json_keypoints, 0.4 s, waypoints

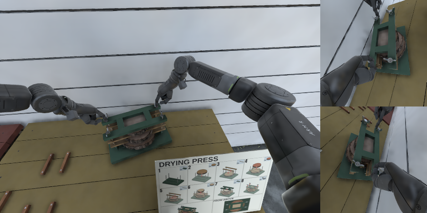R 540 -63 208, -2 -22 -98, 9 97 -22, 0, tips 32 78 94, 30 108 122, 6 40 64, -10 37 59, -22 37 55. L 405 290 209, -18 13 -98, -80 56 22, 0, tips 33 -78 94, 30 -109 121, 5 -40 64, -10 -37 59, -22 -37 55. Base. Camera 73 -3 684, 68 -3 -73, -4 -100 0
{"right": {"points": [542.6, -36.6, 324.8, 539.0, -72.7, 209.9, 540.8, -53.3, 205.5], "thumb": [32.3, 78.3, 94.3], "index": [29.8, 108.0, 121.9], "middle": [5.6, 40.1, 64.1], "ring": [-9.9, 37.5, 58.9], "little": [-22.2, 37.5, 54.7]}, "left": {"points": [425.6, 274.3, 326.5, 396.6, 295.2, 211.5, 412.5, 283.9, 207.2], "thumb": [32.8, -78.0, 94.3], "index": [30.3, -109.5, 121.3], "middle": [5.5, -40.0, 64.0], "ring": [-9.8, -37.5, 58.7], "little": [-21.9, -37.1, 54.9]}, "base": [0.0, 0.0, 0.000]}

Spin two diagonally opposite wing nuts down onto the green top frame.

{"right": {"points": [553.0, -14.4, 325.4, 549.6, -50.5, 210.6, 551.4, -31.1, 206.2], "thumb": [32.2, 78.4, 94.2], "index": [29.8, 113.0, 119.9], "middle": [5.6, 40.1, 64.0], "ring": [-9.9, 37.5, 58.7], "little": [-21.8, 37.5, 54.9]}, "left": {"points": [434.6, 297.0, 326.1, 405.5, 318.0, 211.1, 421.5, 306.8, 206.8], "thumb": [32.8, -78.2, 94.5], "index": [27.0, -104.6, 122.6], "middle": [5.5, -39.9, 63.9], "ring": [-9.8, -37.5, 58.5], "little": [-21.8, -37.4, 55.0]}, "base": [0.1, 0.0, 0.000]}
